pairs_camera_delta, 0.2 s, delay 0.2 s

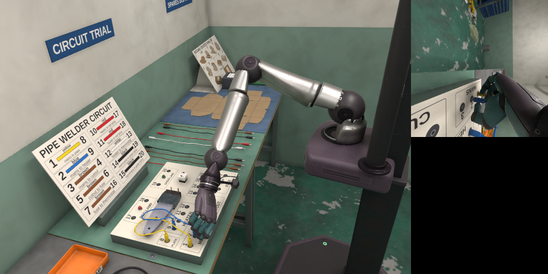R -36 294 1007, -56 80 23, 31 46 -84, 12, tips 18 28 106, 17 66 108, 6 43 74, -10 40 68, -21 39 59. Base. Camera 1591, -7 -86 -50

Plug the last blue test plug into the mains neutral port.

position x=+0 y=-3 z=-2 rotation rx=+2.3 ry=+7.1 rz=-6.9 thumb thumb_x=+0 thumb_y=+0 thumb_z=+0 index index_x=+1 index_y=+0 index_z=+0 middle middle_x=+0 middle_y=+0 middle_z=+0 ring ring_x=+0 ring_y=+1 ring_z=+0 little little_x=+0 little_y=+0 little_z=-1 | base forward=+0 left=+0 turn_left=+0.0
